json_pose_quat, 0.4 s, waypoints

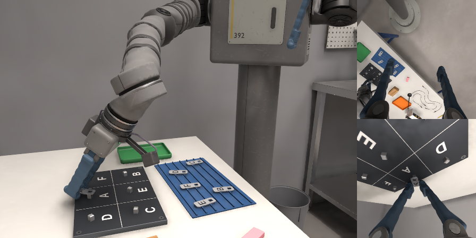R 722 -193 833, 14 -54 -83, 97 26 0, 16. L 400 222 1108, 0 0 -100, 11 99 0, 124. Camera 1123 240 1128, -86 -44 -27, -45 89 0
{"right": {"position": [0.722, -0.193, 0.833], "rotation": [0.231, 0.582, 0.759, -0.177], "gripper": 0.016}, "left": {"position": [0.400, 0.222, 1.108], "rotation": [0.000, -0.057, -0.998, 0.000], "gripper": 0.124}}

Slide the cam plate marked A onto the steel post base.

{"right": {"position": [0.722, -0.193, 0.830], "rotation": [0.237, 0.581, 0.757, -0.180], "gripper": 0.007}}
